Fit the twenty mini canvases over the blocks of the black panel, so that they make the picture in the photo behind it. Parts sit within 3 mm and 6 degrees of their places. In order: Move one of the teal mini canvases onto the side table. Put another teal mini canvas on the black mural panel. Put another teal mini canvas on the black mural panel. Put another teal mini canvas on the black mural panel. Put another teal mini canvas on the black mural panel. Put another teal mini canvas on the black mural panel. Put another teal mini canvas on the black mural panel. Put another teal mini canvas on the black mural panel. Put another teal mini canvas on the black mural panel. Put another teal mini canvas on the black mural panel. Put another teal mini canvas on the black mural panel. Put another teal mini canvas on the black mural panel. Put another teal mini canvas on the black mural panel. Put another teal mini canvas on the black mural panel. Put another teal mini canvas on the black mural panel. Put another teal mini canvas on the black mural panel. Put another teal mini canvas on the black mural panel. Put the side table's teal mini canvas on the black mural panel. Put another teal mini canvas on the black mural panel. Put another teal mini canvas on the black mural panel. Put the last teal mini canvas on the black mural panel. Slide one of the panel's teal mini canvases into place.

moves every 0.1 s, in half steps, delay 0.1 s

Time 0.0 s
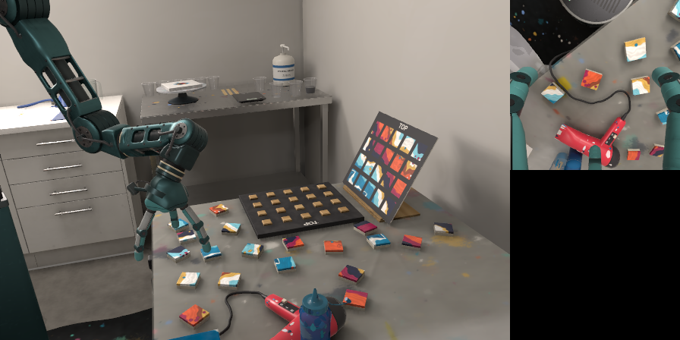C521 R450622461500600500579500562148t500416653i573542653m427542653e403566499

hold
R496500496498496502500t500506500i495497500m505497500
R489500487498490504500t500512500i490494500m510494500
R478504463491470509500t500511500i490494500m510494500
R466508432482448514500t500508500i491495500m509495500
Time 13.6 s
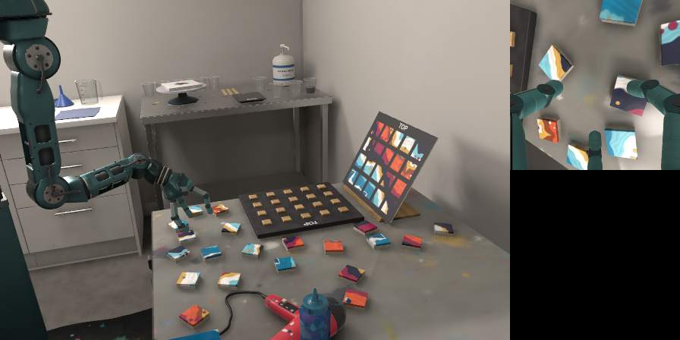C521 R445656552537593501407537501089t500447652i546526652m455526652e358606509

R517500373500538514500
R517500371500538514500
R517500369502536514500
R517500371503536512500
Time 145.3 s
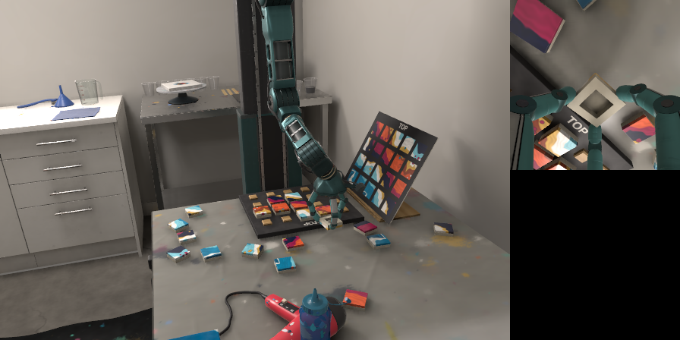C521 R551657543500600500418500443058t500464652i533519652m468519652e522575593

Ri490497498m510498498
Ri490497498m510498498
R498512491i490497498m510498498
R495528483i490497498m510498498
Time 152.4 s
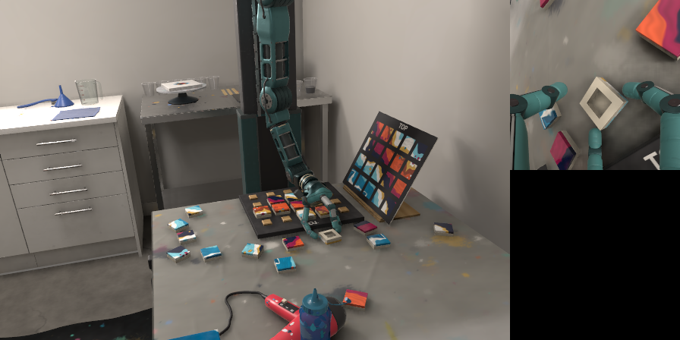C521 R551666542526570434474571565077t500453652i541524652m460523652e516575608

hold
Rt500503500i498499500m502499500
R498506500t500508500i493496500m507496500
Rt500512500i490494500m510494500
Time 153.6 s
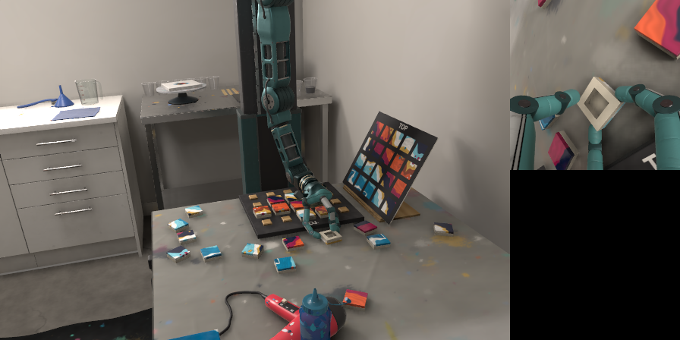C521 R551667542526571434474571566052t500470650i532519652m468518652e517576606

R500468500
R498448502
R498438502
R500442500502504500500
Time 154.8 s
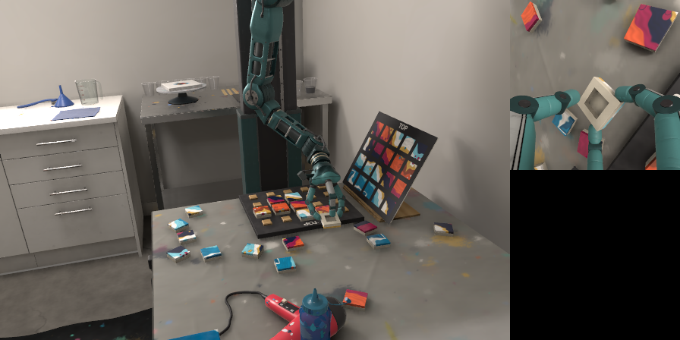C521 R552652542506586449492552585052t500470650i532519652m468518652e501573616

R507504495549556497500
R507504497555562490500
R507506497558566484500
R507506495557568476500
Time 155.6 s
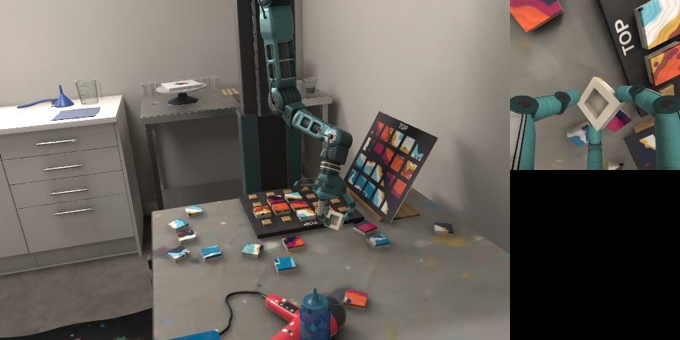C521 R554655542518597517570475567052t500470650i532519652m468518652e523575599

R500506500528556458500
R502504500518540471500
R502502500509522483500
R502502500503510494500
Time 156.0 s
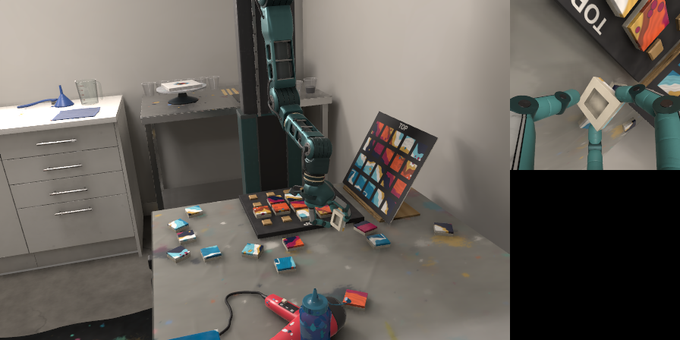C521 R555655541547586521578448535052t500470650i532519652m468518652e522575594

R500502500500502498500
hold
hold
R500514502
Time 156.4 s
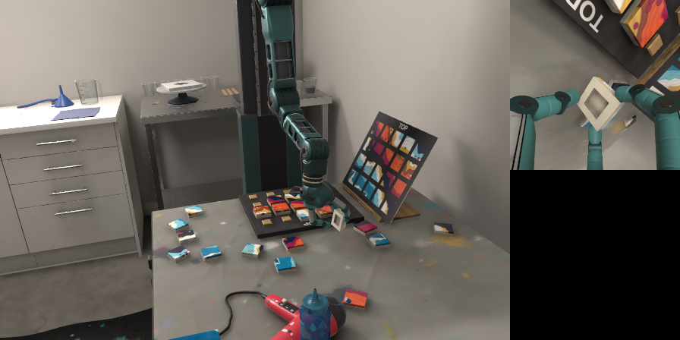C521 R555656541551584521578445531052t500470650i532519652m468518652e522575594

R500530502
R500534500
R500530500
R500522498
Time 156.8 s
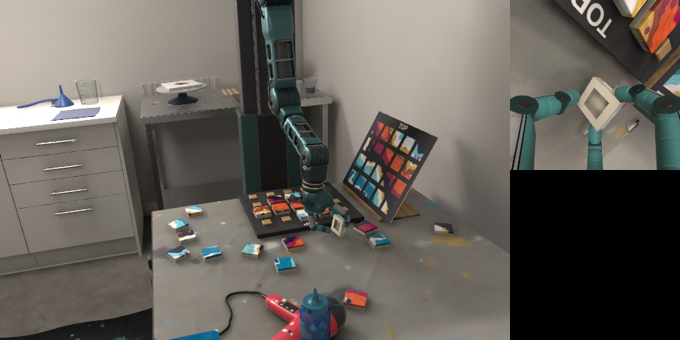C521 R555661542551584521578445531052t500470650i532519652m468518652e522575592

R500516500
R500510500
hold
R500504500
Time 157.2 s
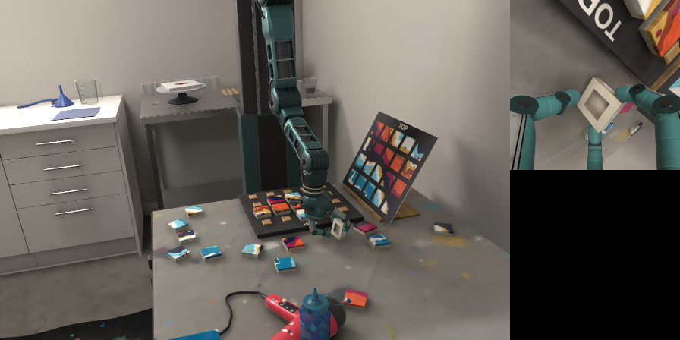C521 R555664542551584521578445531052t500470650i532518652m468518652e523574591

hold
hold
hold
hold
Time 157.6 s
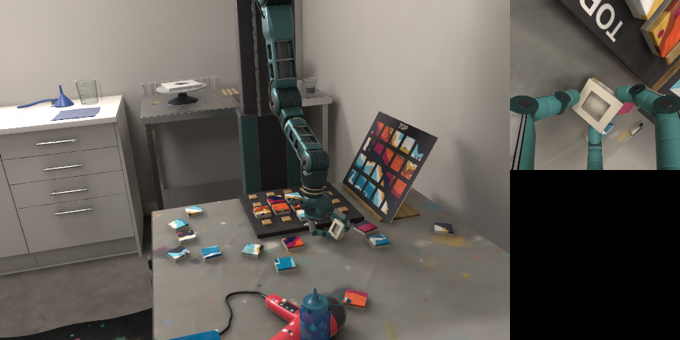C521 R555664542550584521578445531052t500470650i532518652m468518652e523574590

R500498500t500499500i491495498
Rt500495501i496497499m504497499
R500496500t500489502i502501500m497501500
Rt500488502i506503501m494504501
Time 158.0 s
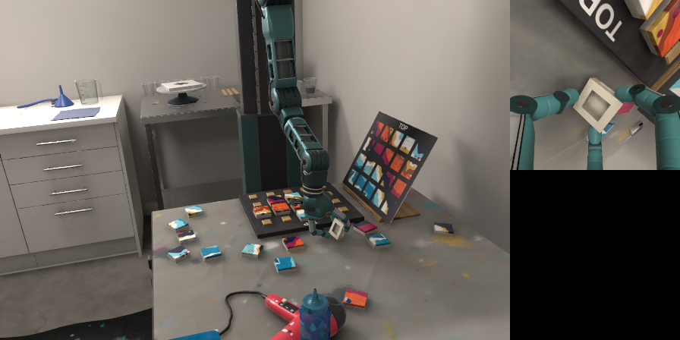C521 R555664542550584521578445531055t500467651i533519652m468519652e523574590

R500496500t500491501i506503501m494504501
R500494500
R500486500m498501500
R500476500
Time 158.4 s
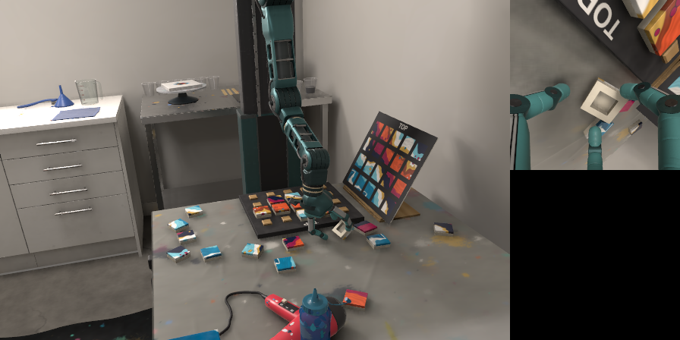C521 R555663541550584521578446531071t500456652i538522653m462522653e523574591

R500460502
R500450502
R500452500
R500462500
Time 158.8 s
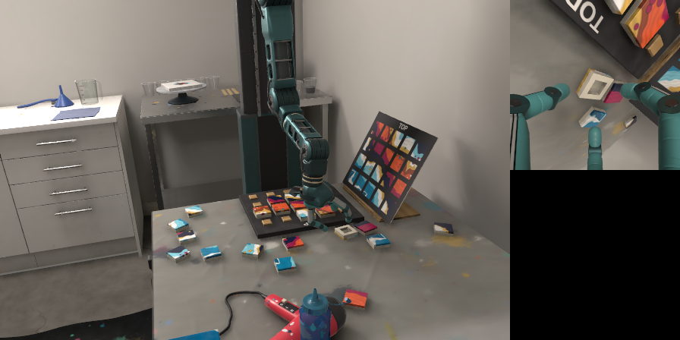C521 R555654542550584520578446531072t500456652i538522653m461522653e522575595

R500478500
R500492500
hold
hold
R507500497497500506500t500506500i495497500m505497500
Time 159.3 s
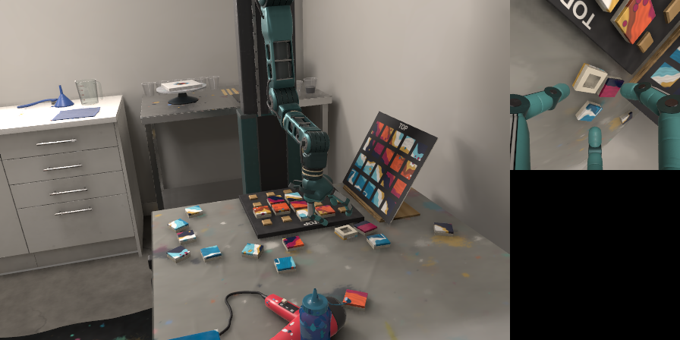C521 R555651542550584521578446531072t500456652i538522653m461522653e521575596

R515500495493500513500t500511500i490494500m510494500
R534500494488500532500t500512500i489494500m511494500
R553500500483500550500t500512500i489494500m511494500
R564500518477500559500t500512500i489494500m511494500
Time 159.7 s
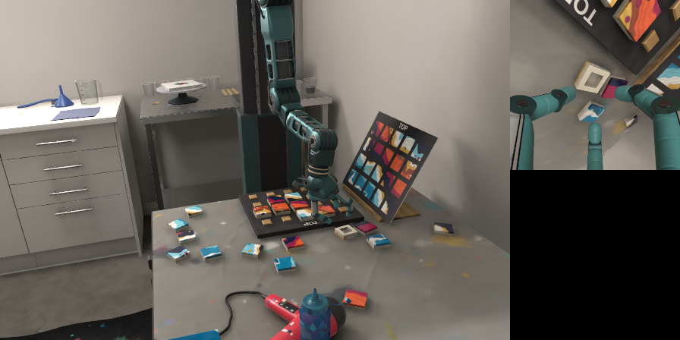C521 R558651541541590517583456533053t500466652i530518653m470518653e523575595

R558502535475500558500t500512500i489494500m511494500
R540502536482500543500t500506500i494497499m506496499
R522500524490500522500t500504498i494496497m506496497
R506500513497500507500t500502500i497499500m503499500
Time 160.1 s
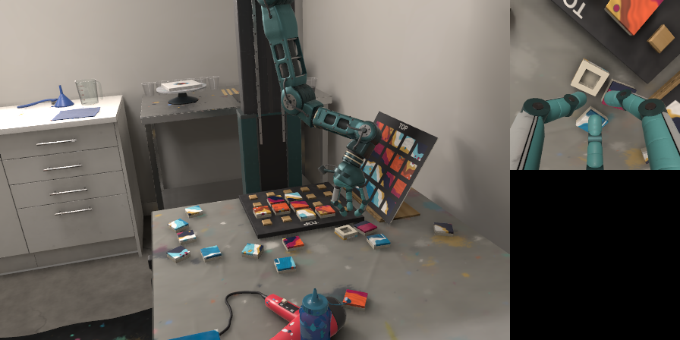C521 R568651546504600501593496537026t500480653i519511653m481511653e534573592

R499500504500500502500t500504501i497498501m503498501
Rt500503501
Rt500502499i496498499m504498499
R502502500t500501500i499499500m501499500
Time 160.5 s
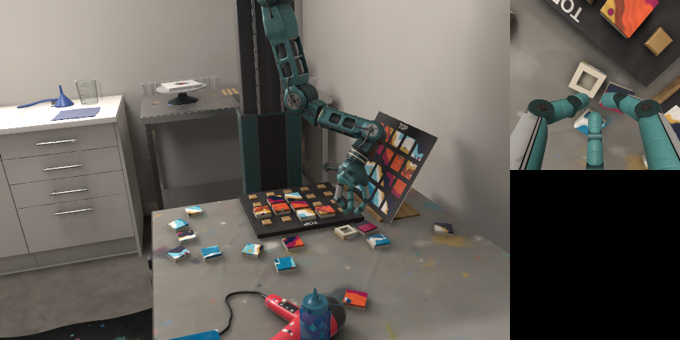C521 R569651547500600500593500537019t500483653i516509653m484509653e536573592

R502512500
R500526500
R500536502
R500540500
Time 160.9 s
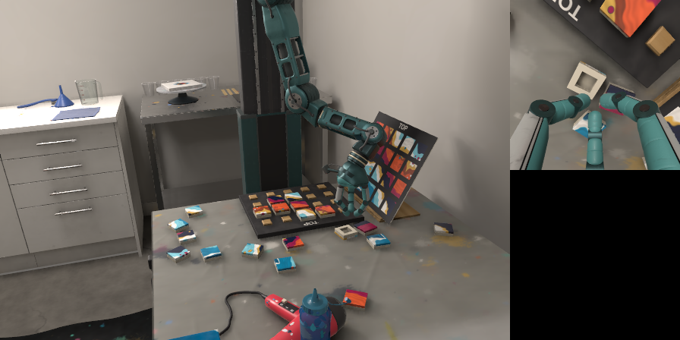C521 R569654547500600500593500537016t500484653i514508653m486508653e537573591

R500534500
R498524500
R493512497
R485502493
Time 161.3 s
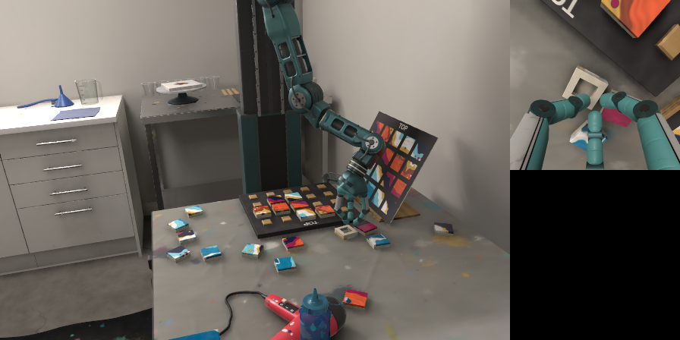C521 R569661547500600500593500537016t500484653i514508653m486508653e539572589

R477500492
R477500492
R479500492
R483500493
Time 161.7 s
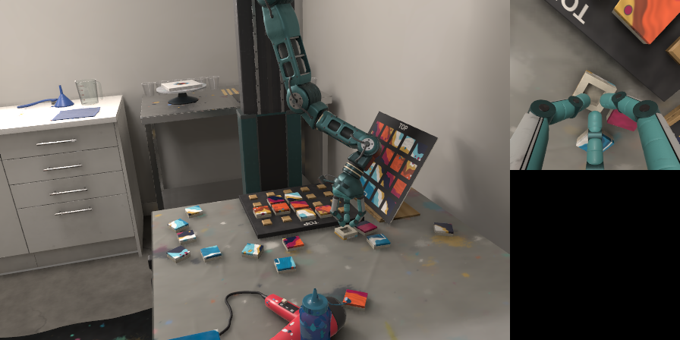C521 R565661546500600500593500537016t500484653i514508653m486508653e537572589

R485500493
R487500493
R487500495
R487498495
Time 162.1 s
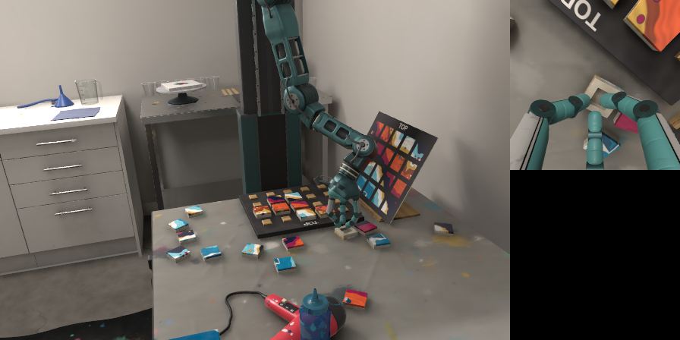C521 R562661544500600500593500537016t500484653i514508653m486508653e535573590

R492490499
R498480500
R500466500
R500458500
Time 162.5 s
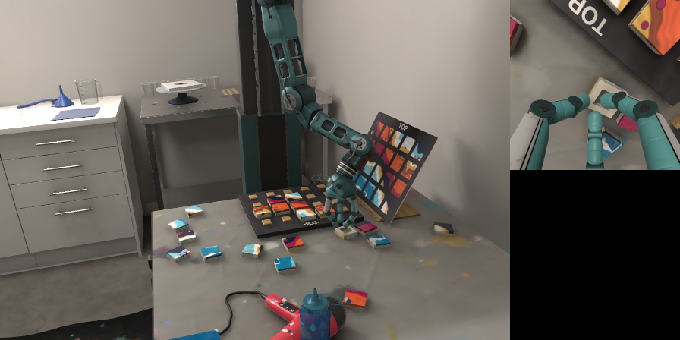C521 R560659544500600500593500537016t500484653i514508653m486508653e533573591

R500462500
R500472500
R500486500
hold
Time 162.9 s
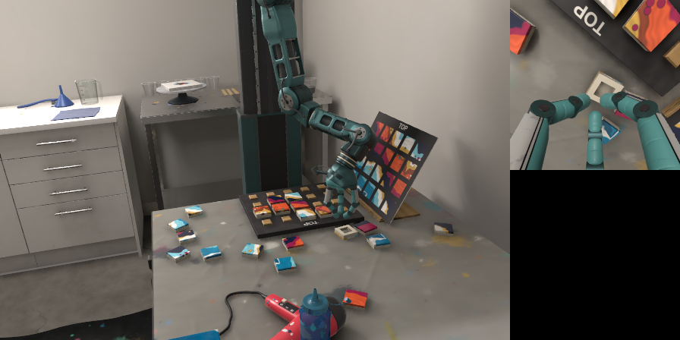C521 R560652544500600500593500537016t500484653i514508653m486508653e531574593

R500500500
hold
R500500498500498500500t500497500i502501500m498501500
R496500491498492498500t500492500i506504500m493504500
R492502478497482493500t500487500i511506500m489506500
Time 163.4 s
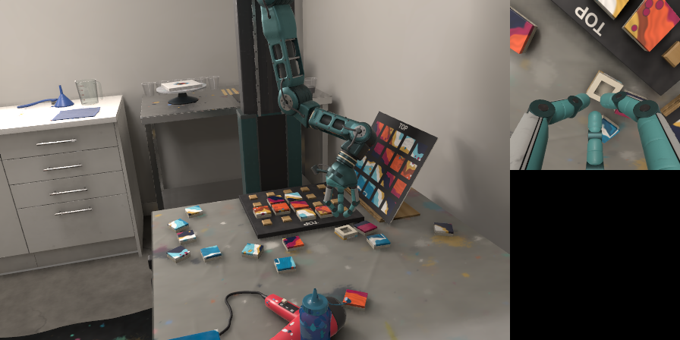C521 R560651543500600500592500538018t500482653i515509653m485509653e531574593

R487508459492462486500t500484500i514508500m486508500
R488512445488440477500t500483500i516509500m485509500
R490514455489422470500t500485500i514508500m486508500
R498514477492416464500
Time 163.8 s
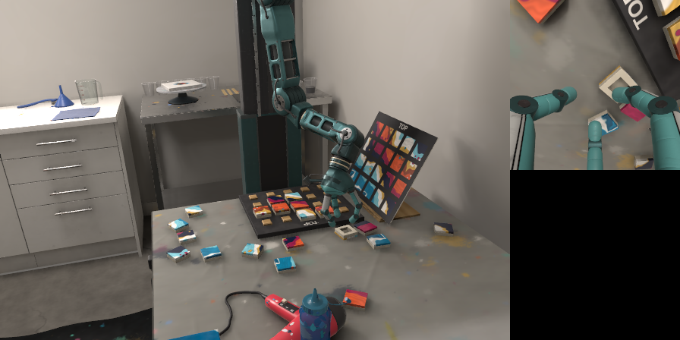C521 R559653535513599497575492565056t500463653i531518653m469518653e526575596

R503512507494422464500
R505510527498432469500
R505510540500444476500
R502508541501456482500
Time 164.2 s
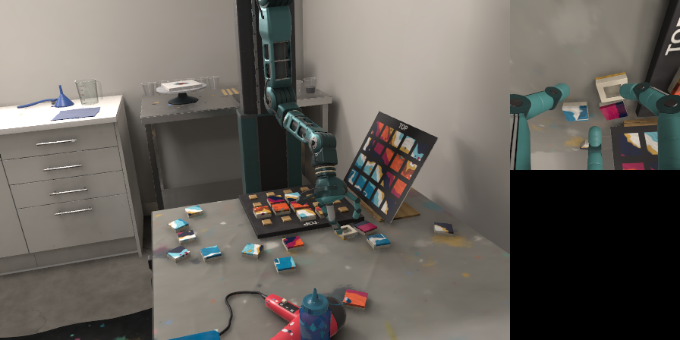C521 R560655537534594508529481594071t500456653i538522653m462522653e519576604

R500504533500470488500
R499502518501484492500
R499502508501494496500
R500500502500498500500
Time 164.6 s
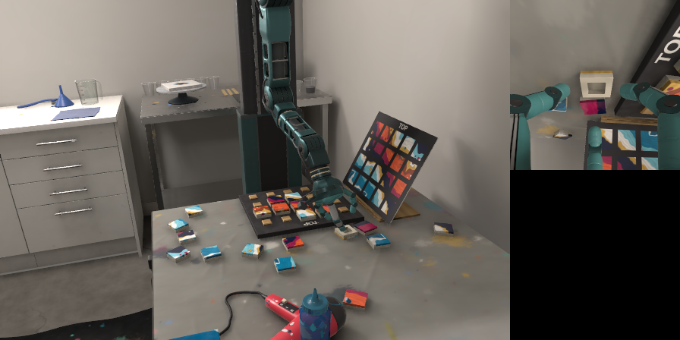C521 R560656543539591516509479597071t500456653i538522653m462522653e517576608

R500500500
hold
R502504500
R507518503
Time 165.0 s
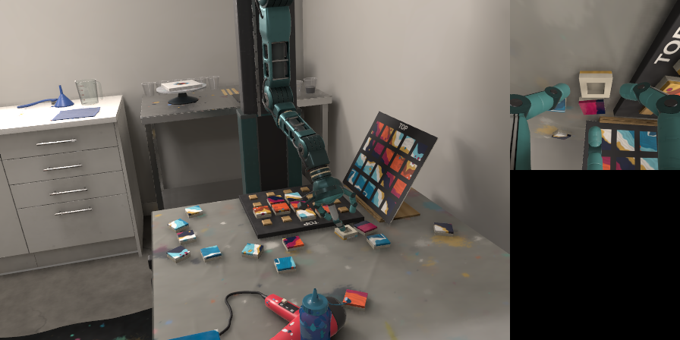C521 R560656543539591516509479597071t500456653i538522653m462522653e517576608

R515536507
R519544510
R517540507
R513530507
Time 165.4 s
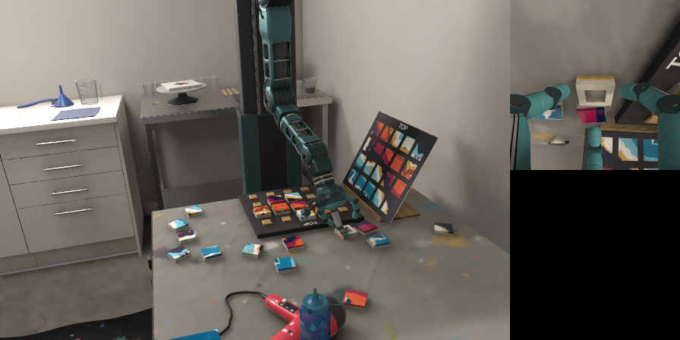C521 R563664544539591516509479597071t500456653i538522653m462522653e518576606

R507520503
R504510503
hold
hold
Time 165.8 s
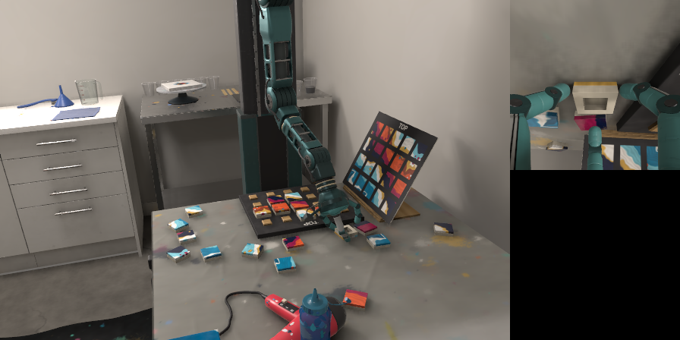C521 R564667545539591516509479597071t500456653i538522653m462522653e519576603

hold
R500502500t500506500i495497500m505497500
hold
R500502500t500506500i495497500m505497500
R500502500t500505500i495497500m505497500
R500502500t500504499i496498499m504498499
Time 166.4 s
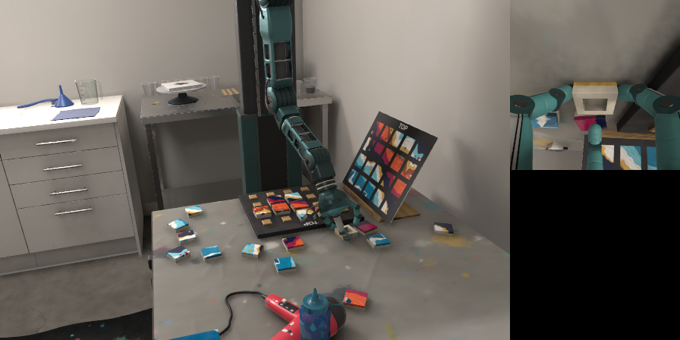C521 R564667545539591516509479597061t500462653i534519653m467519653e519576603

Rt500507498i492495498m507496498
Rt500509497i488493496m510495496
hold
Rt500510497i487492496m506496498
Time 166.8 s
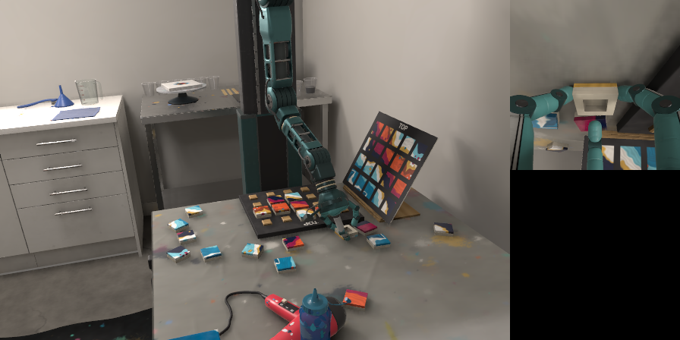C521 R564668545539591516509479597052t500464652i532519653m474515651e520576603

hold
hold
R500496500
R500488500
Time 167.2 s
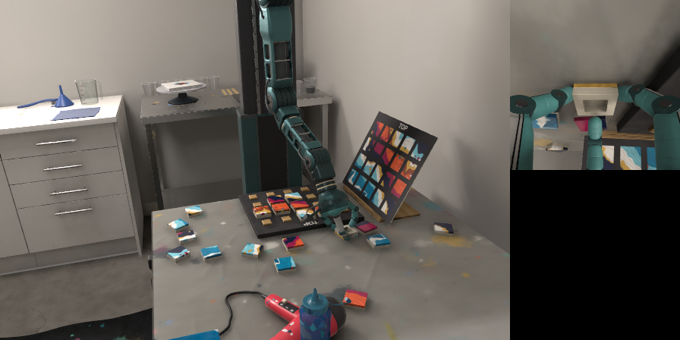C521 R564668545539591516509479597047t500464652i532519652m480511649e520576603

R496480497
R493474495
R485468491
R480468488
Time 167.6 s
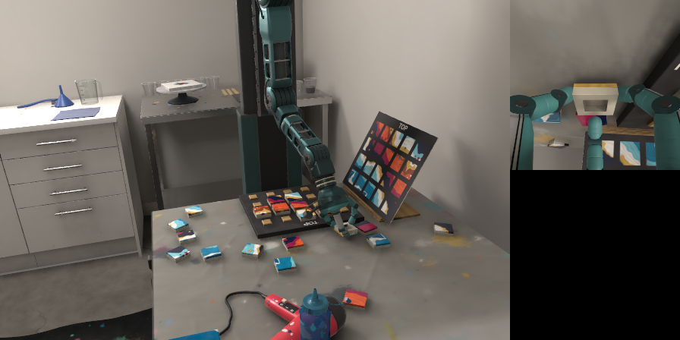C521 R564664544539591516509479597047t500464652i532519652m480511649e519576605

R473470483
R468474478
R464480475
R464486475
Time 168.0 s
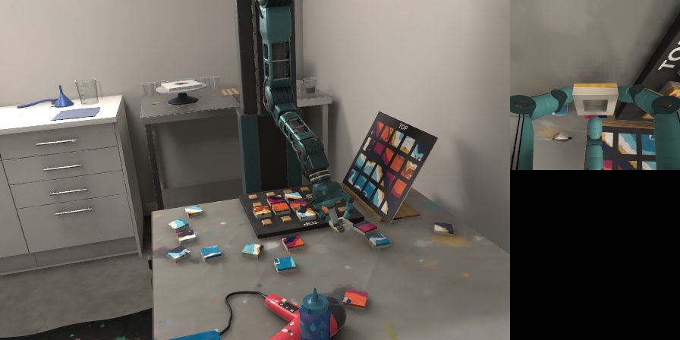C521 R558658541539591516509479597047t500464652i532519652m480511649e518576607

R466494477
R470500478
R475504483
R480504486
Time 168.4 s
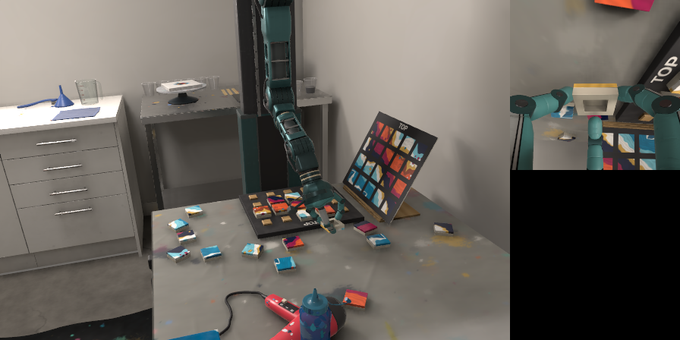C521 R551656536539591516509479597047t500464652i532519652m480511649e519576605

R487502492
R493500495
hold
hold
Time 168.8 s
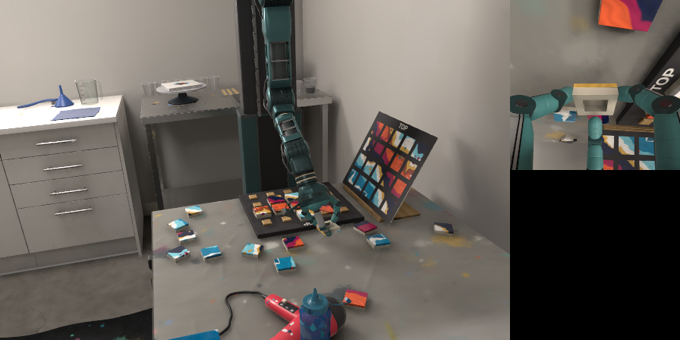C521 R548657534539591516509479597047t500464652i532519652m480511649e519576603

hold
R498500500499498506500t500509498i488494497m498501501
R498500502495496513500t500508498i489494497
R498498502490494521500i489495497m497502501
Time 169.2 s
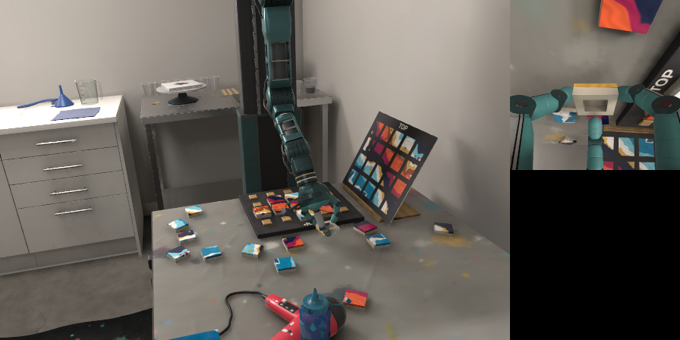C521 R548657534536592516509480598048t500464652i532519652m480512649e519576603

R499498504487494526500t500507499i490495498
R497498504486492530500i490495498
R497500504486492534500i490495498
R495500503484492534500i491496497
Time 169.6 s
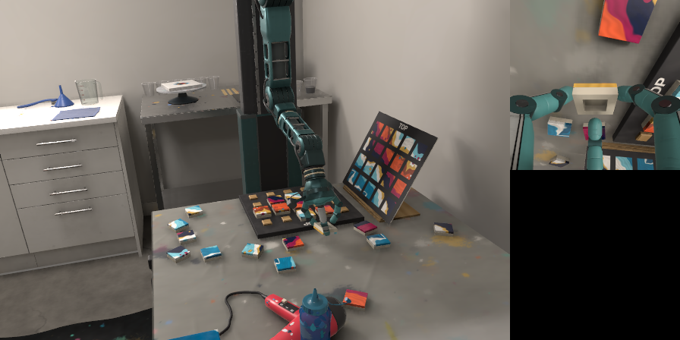C521 R547657535520597510507489599050t500463653i532519653m477513650e518576606

R495502503482490533500i491496497
R493504503482490533500
R493506503481492535500
R493508503481492535500
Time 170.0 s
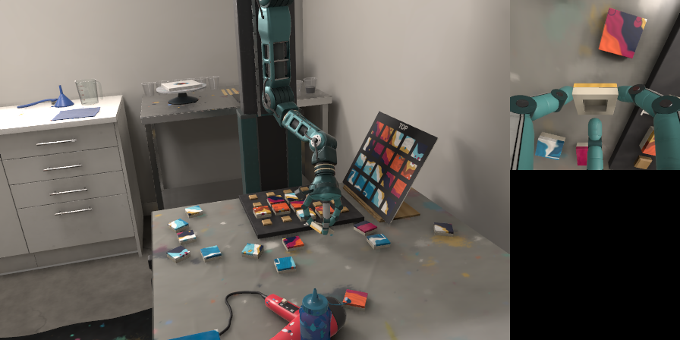C521 R545657535493600496501504600050t500463653i532519652m477513650e517576607

R494510501480490533500i491496498m499501501
R494512501480490533500
R491512502480492533500
R492512500480492531500
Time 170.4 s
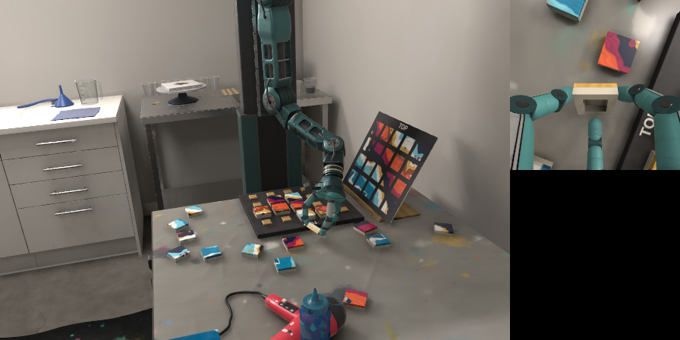C521 R543659535470594481492517598051t500464653i532519652m476514651e518576605

R491514502480492529500
R494512501481492527500
R492512500481494523500
R494510501486494518500
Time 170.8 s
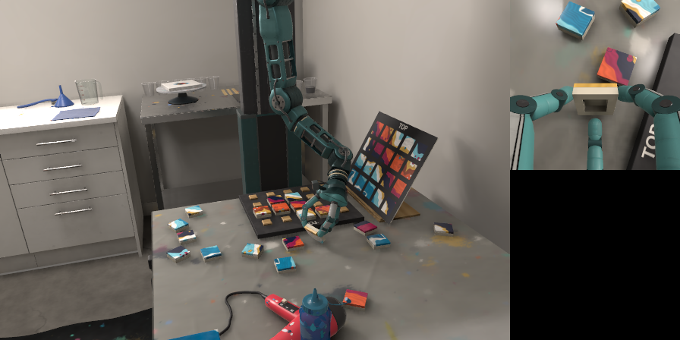C521 R541661535455584468483527595051t500464653i532519652m476514651e524575601

R496508501489496514500
R498508500
R500510500
R500510502i491496498
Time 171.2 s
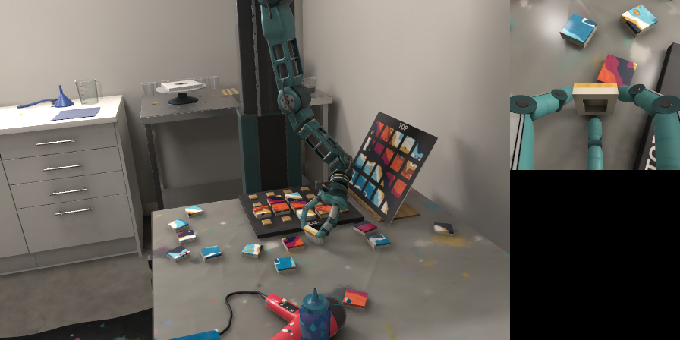C521 R540663535448575460477533592051t500464653i532519652m476514651e530574597

R502508502i491496498
R506504503i491496498
R511502508i491496498
R514502511i491496498
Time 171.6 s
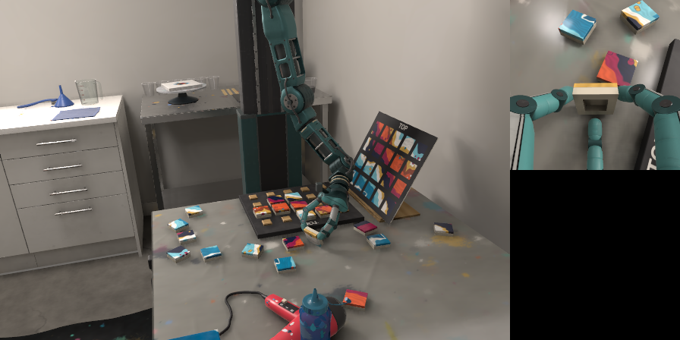C521 R541664535448576460477533592051t500464653i533519652m476514651e533574596

R516502513i490496498
R516504513i490496498
R516504513i490496498
R516502511i490496498
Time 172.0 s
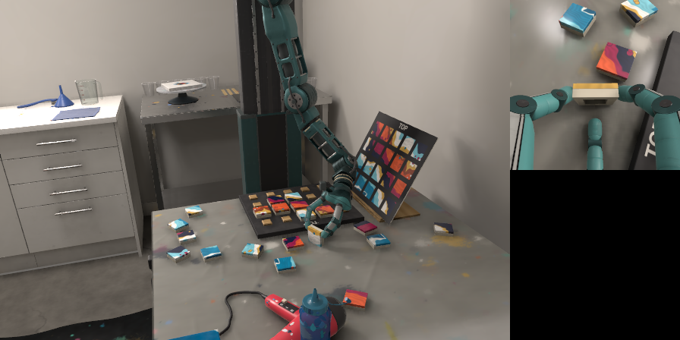C521 R544665538448576460477533592051t500464653i532519653m476514651e536573596

R514502511i490496498
R511502508500500500500i491496498
Rt500506498i491496498
Ri491497498
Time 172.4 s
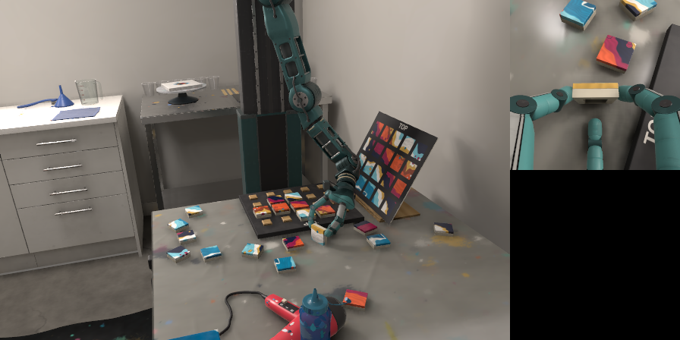C521 R547665540448575460477533591051t500464653i533519653m476514651e539573595

Ri490497498
Ri490496498
R502502500i490496498
R504504503i490497498
R507504503t500507499i490497498
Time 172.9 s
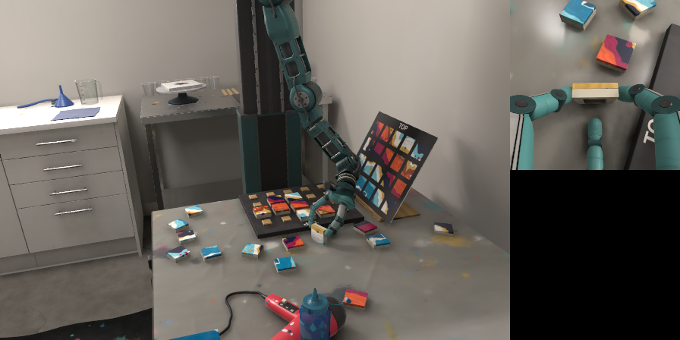C521 R547665540448575460477533592051t500463652i532519653m476514651e540572595

R507502505i490497498
R509502508502500498500i490497498
R511502508503500496500t500507498i490497498
R513502508505500495500i490497498
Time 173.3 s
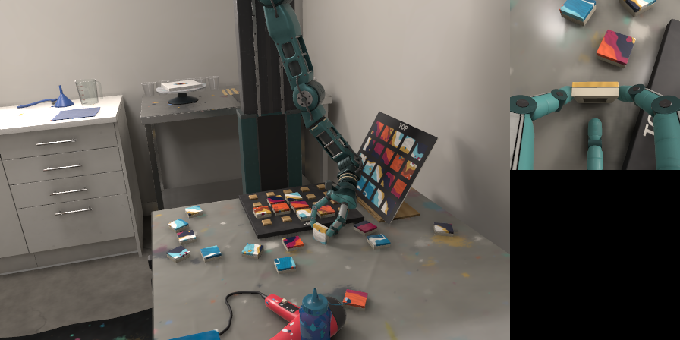C521 R549666541449576460477533592051t500463653i532519653m476514651e542572595

R512504510505500493500i490497498
R510504510508500489500i490497498
R511504508511500486500i490497498
R509502508514500482500i490497498
